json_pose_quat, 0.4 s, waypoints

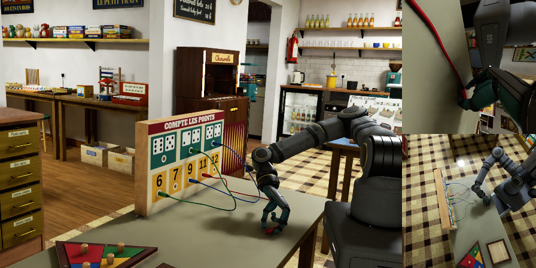R 322 -24 14, 31 55 -78, -87 49 0, 15, tips 12 20 104, 13 59 106, 5 36 62. Base. Camera 344 946 457, 18 -96 -19, -98 -20 4
{"arm": {"position": [0.322, -0.024, 0.014], "rotation": [0.287, -0.476, 0.814, 0.170], "gripper": 0.015, "thumb": [0.012, 0.020, 0.104], "index": [0.013, 0.059, 0.106], "middle": [0.005, 0.036, 0.062]}, "base": [0.000, 0.000, 0.000]}

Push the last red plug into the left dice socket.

{"arm": {"position": [0.322, -0.024, 0.012], "rotation": [0.286, -0.476, 0.814, 0.169], "gripper": 0.007, "thumb": [0.012, 0.025, 0.104], "index": [0.013, 0.052, 0.106], "middle": [0.005, 0.036, 0.061]}}
